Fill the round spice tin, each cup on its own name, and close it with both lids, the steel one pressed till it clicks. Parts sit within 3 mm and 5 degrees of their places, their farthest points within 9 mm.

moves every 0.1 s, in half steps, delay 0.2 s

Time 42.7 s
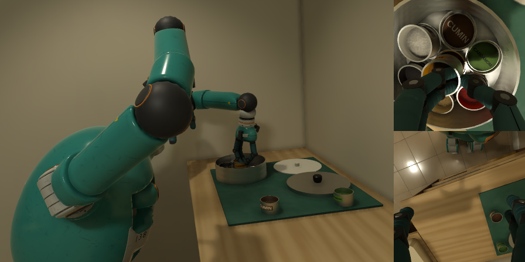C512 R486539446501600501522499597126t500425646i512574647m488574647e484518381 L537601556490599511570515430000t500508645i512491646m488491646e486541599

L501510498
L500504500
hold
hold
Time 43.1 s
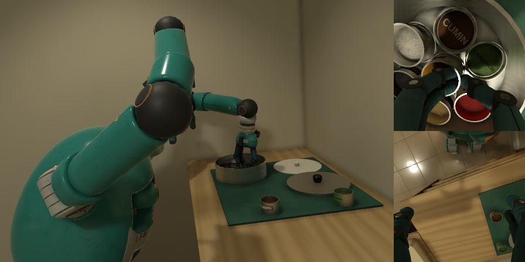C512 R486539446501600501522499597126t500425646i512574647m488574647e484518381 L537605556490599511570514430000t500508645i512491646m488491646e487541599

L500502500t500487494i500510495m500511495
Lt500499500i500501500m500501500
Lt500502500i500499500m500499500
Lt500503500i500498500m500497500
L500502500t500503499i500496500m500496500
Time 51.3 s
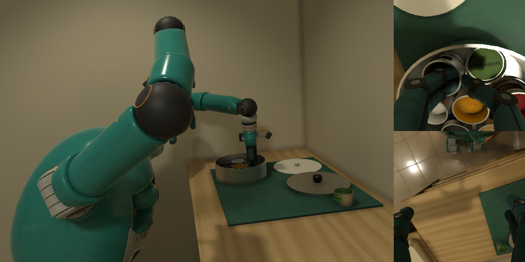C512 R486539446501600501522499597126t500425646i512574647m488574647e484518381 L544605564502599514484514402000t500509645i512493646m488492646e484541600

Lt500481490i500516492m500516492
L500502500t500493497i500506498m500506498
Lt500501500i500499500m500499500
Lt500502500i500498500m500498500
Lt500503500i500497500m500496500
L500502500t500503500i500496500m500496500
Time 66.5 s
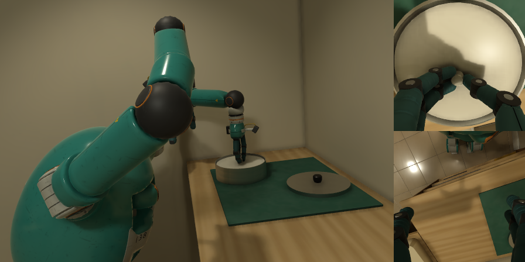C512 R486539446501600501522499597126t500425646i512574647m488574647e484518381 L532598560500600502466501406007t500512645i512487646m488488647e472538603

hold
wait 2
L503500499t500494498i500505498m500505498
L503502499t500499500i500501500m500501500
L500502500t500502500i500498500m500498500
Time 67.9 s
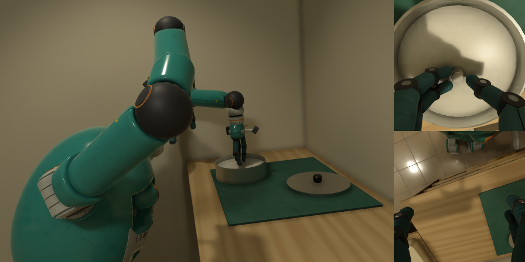C512 R486539446501600501522499597126t500425646i512574647m488574647e484518381 L532597560500600502466502406019t500519645i512482647m488482647e472538603

L571490450
L581500444e592510458
L581502444498500499500
L580498443
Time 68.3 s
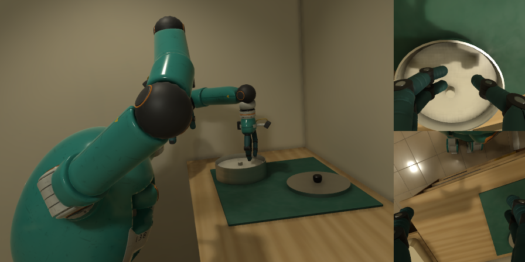C512 R486539446501600501522499597126t500425646i512574647m488574647e484518381 L544593552500600501466501406033t500526645i512476647m488475647e485540599

L580502443
L581502444
L580502443
L579502445e561504427
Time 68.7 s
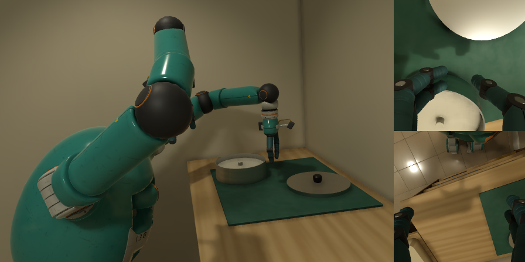C512 R486539446501600501522499597126t500425646i512574647m488574647e484518381 L562593539500600501466500406033t500526645i512475647m488475647e503542587

L579504445
L581508444
L578512447
L562510456
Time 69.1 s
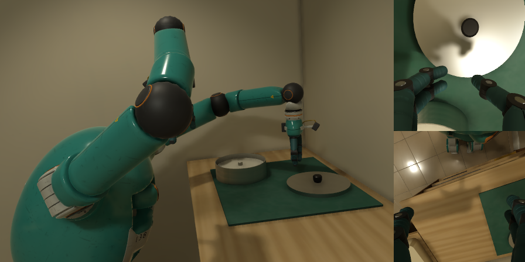C512 R486539446501600501522499597126t500425646i512574647m488574647e484518381 L580594527499600501466500406033t500526645i512475647m488475647e518544571

L544508471
L523504486
hold
hold
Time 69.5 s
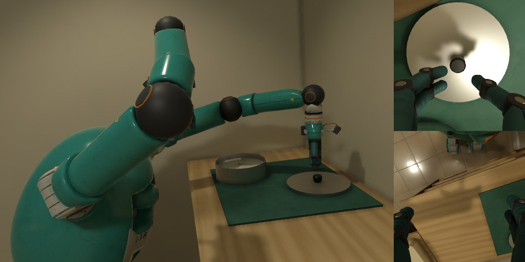C512 R486539446501600501522499597126t500425646i512574647m488574647e484518381 L592596518499600501466500406033t500526645i512475647m488475647e527547553

hold
L502522501
L502542501
L499550502
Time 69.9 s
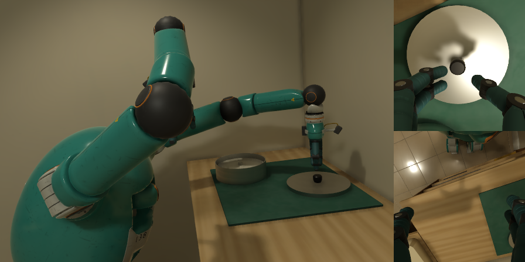C512 R486539446501600501522499597126t500425646i512574647m488574647e484518381 L593596518500600500466501406033t500526645i512475647m488475647e527547552

L500546500t500496500i500505500m500505500
L500536500t500495500i500506500m500506500
L500524500
Lt500495500i500501500m500506500
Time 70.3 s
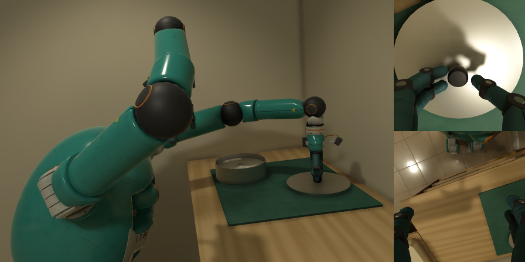C512 R486539446501600501522499597126t500425646i512574647m488574647e484518381 L593606519500600501466501406030t500524645i512477647m488477647e527551553

Lt500495500m500506499
Lt500501500m500506500
Lt500491496i500510497m500508497
Lt500481492i500518494m500515494
Lt500476489i500520492m500518492
Lt500481492i500515495m500513495
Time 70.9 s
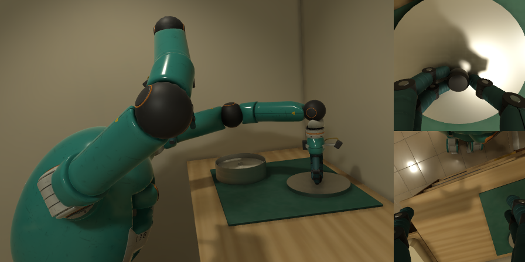C512 R486539446501600501522499597126t500425646i512574647m488574647e484518381 L593608519500600501466501406023t500521646i512480647m488482647e527553554

L500498500t500481492m500514495
L500486500i500515495
L500468500
L500446500
L495432504
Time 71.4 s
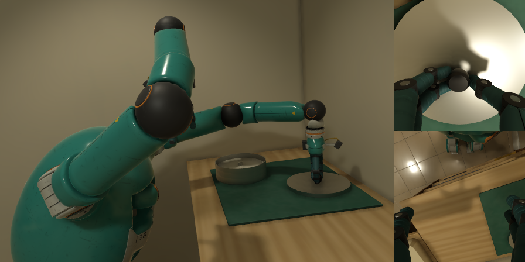C512 R486539446501600501522499597126t500425646i512574647m488574647e484518381 L593608519500600501466501406020t500519645i512481647m488483646e527552554

L475426518t500479490i500518493m500516493
L450432535t500476489i500520492m500518492
L429458550t500474487i500522491m500520491
L417484559e441482600
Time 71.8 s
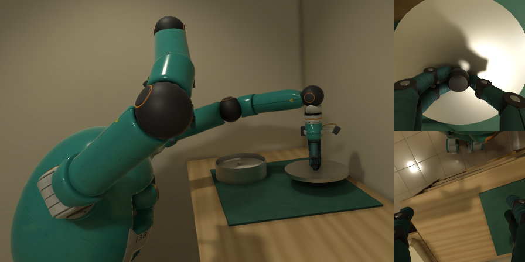C512 R486539446501600501522499597126t500425646i512574647m488574647e484518381 L590594520500600501466501406020t500519645i512481647m488483646e526546555

L410500562499500502500
L411502560
L410504562
L410502562
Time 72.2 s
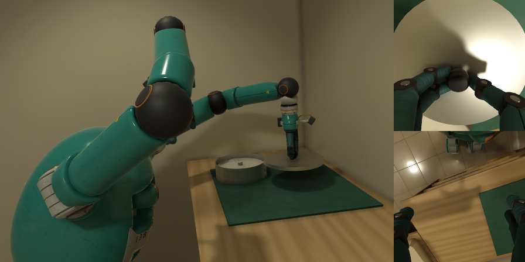C512 R486539446501600501522499597126t500425646i512574647m488574647e484518381 L573589532501600500466501406019t500519645i512481647m488483646e514542576

L412502563
L412502563
L412502563
L415502558
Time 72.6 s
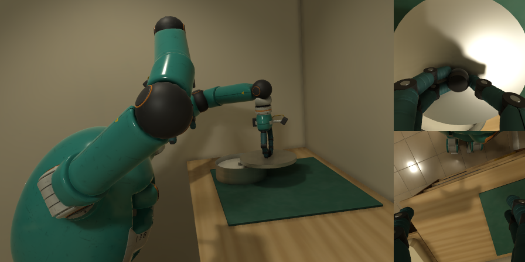C512 R486539446501600501522499597126t500425646i512574647m488574647e484518381 L553589546501600500466501406019t500519645i512481647m488483646e496541593

L431502547
L451500533
L475500518
hold
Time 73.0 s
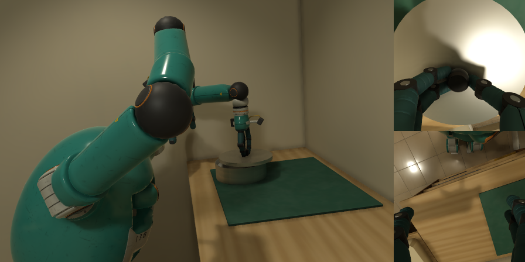C512 R486539446501600501522499597126t500425646i512574647m488574647e484518381 L535590558501600500466500406019t500519645i512481647m488483646e476539602

hold
hold
L499506502503500499500
L498514503504500498500
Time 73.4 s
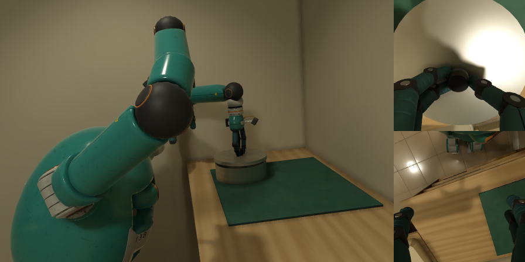C512 R486539446501600501523499597126t500425646i512574647m488574647e484518381 L532590560500600500466500406019t500519645i512481647m488483646e471538603

L496516502
L499514502
L500514500
L500516500
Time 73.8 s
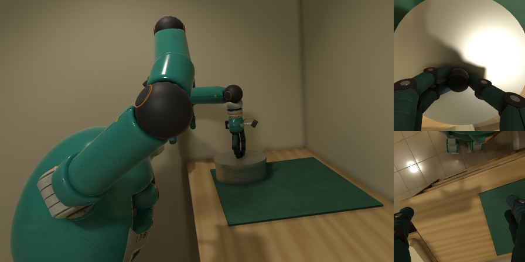C512 R486539446501600501522499597126t500425646i512574647m488574647e484518381 L531593561501600502466502406019t500519645i512481647m488483646e471538604

L500520500
L500526500
L500532500
L502538501
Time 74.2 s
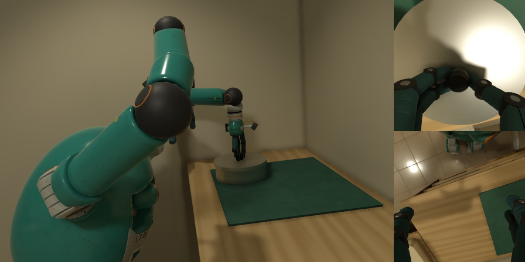C512 R485539446501600501522499597126t500425646i512574647m488574647e484518381 L531595561502600502466502406019t500518644i512481646m488483646e471538604

L501538503
hold
hold
L502522501
L502506501
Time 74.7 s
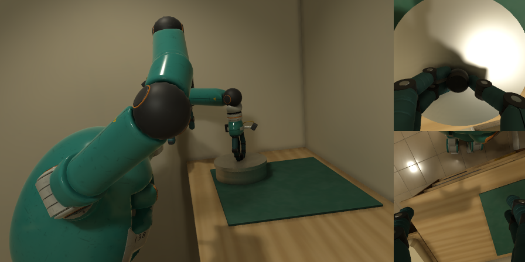C512 R485539446501600501522499597126t500425646i512574647m488574647e484518381 L531595561502600502466503406019t500518643i512481646m488483645e471538604

L502498501e498504503
L500494500e498506503
L500492500
hold
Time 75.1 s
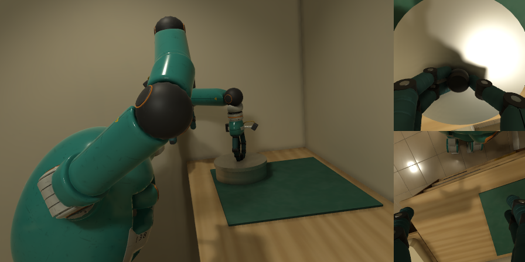C512 R486539446501600501523499597126t500425646i512574647m488574647e484518381 L532595561501600502466502406019t500519644i512481646m488484646e471538604

hold
L500496500t500486495i500511497m500510497
L500498500t500499500i500501500m500501500
Lt500501500i500499500m500499500
Lt500502500i500497500m500497500
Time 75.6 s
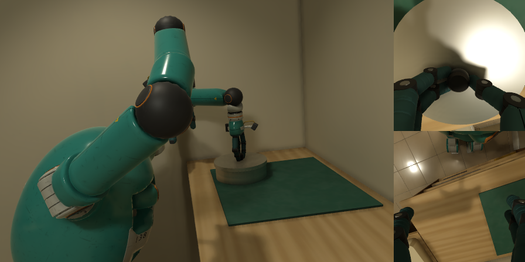C512 R486539446501600501522499597126t500425646i512574647m488574647e484518381 L532595561501600502466502406020t500519644i512481647m488483646e471539604

Lt500503499i500496499m500496499
L500498500t500508500i500492500m500490500
L500488500t500518500i500484500m500482500
L500476500t500515501
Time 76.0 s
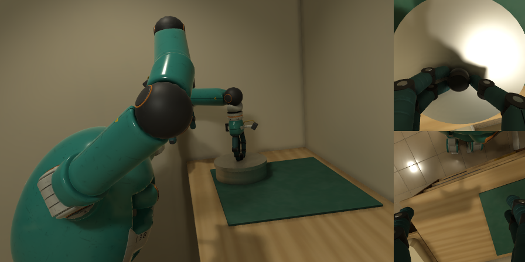C512 R486539446501600501522499597126t500425646i512574647m488574647e484518381 L532595561501600502466502406027t500523644i512478646m488480646e471539604

L500452500
L498430499m500495500
L497416493
L494414487
